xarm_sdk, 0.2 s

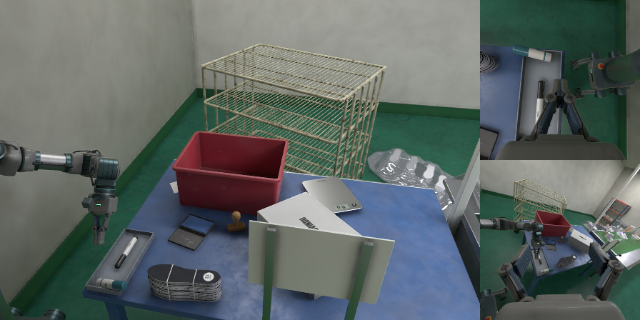R 297 -165 1284, 63 76 -16, 74 -53 41, 96. L 447 68 868, -8 -57 -82, -99 14 0, 0. Base. Camera 914 -725 1662, -4 85 -53, 100 4 0
right.set_servo_cartesian([296.6, -165.4, 1284.5, 111.2, -63.7, 120.8])
right.set_gripper_position(850)
left.set_servo_cartesian([447.5, 68.3, 867.7, -179.9, -34.9, -98.2])
left.set_gripper_position(0)
base.move(0.0, 0.0, 0.0)

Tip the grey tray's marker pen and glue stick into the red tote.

right.set_servo_cartesian([296.6, -165.3, 1284.5, 111.1, -63.7, 120.9])
left.set_servo_cartesian([447.4, 68.5, 862.3, -180.0, -34.8, -98.2])
left.set_gripper_position(266)
